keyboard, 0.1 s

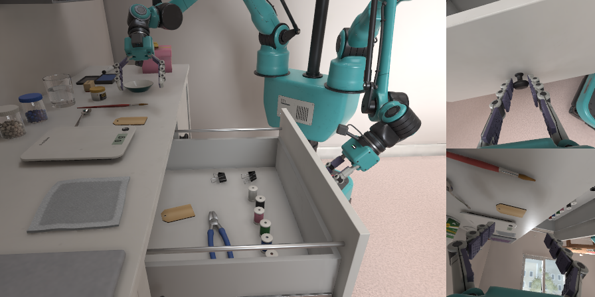R -244 246 855, 12 66 -74, 99 -3 13, 105. L 252 467 658, -70 72 -3, -4 1 100, 33. Camera 561, 0 47 88, 100 1 0

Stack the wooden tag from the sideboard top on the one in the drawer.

R> a6 f4 s11 i1 e1 L> d3 x32
